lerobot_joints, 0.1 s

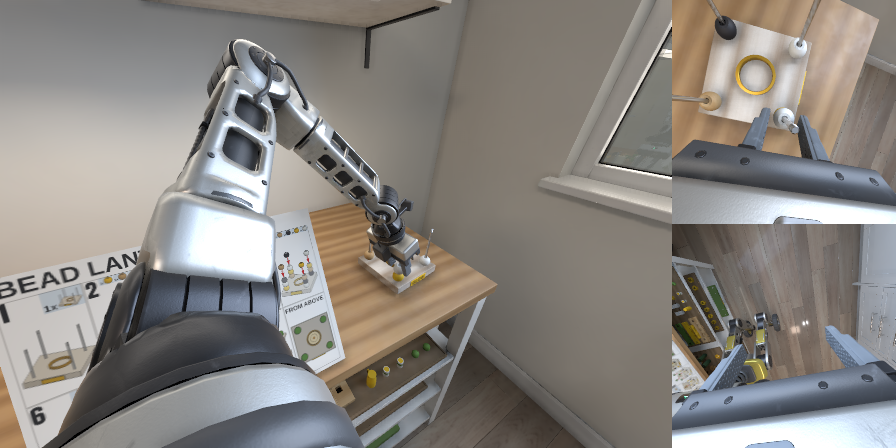R joints 6 138 21 91 -38 109 -163, 305 -352 446, 0 0 -100, 0 -100 0, 110. L joints -31 127 -5 110 -91 26 48, 446 425 75, 40 6 -91, 14 -99 0, 39. Torso joints 367. Base. Head 62 30. Camera 83 80 466, 41 77 -50, 88 -47 0
{"right_j1.pos": 6.1, "right_j2.pos": 138.0, "right_j3.pos": 20.5, "right_j4.pos": 90.9, "right_j5.pos": -38.3, "right_j6.pos": 108.7, "right_j7.pos": -163.3, "right_grip.pos": 100, "left_j1.pos": -30.5, "left_j2.pos": 126.7, "left_j3.pos": -4.9, "left_j4.pos": 109.8, "left_j5.pos": -91.0, "left_j6.pos": 25.5, "left_j7.pos": 47.7, "left_grip.pos": 35, "t1.pos": 367.3, "forward.pos": 0.0, "left.pos": 0.0, "turn_left.pos": 0.0, "pan.pos": 61.9, "tilt.pos": 29.7}

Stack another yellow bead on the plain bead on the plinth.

{"right_j1.pos": 6.1, "right_j2.pos": 138.0, "right_j3.pos": 20.5, "right_j4.pos": 91.0, "right_j5.pos": -38.3, "right_j6.pos": 108.7, "right_j7.pos": -163.3, "right_grip.pos": 100, "left_j1.pos": -24.4, "left_j2.pos": 126.4, "left_j3.pos": -5.7, "left_j4.pos": 110.6, "left_j5.pos": -85.1, "left_j6.pos": 29.6, "left_j7.pos": 42.0, "left_grip.pos": 35, "t1.pos": 367.4, "forward.pos": 0.0, "left.pos": 0.0, "turn_left.pos": 0.0, "pan.pos": 61.8, "tilt.pos": 29.7}
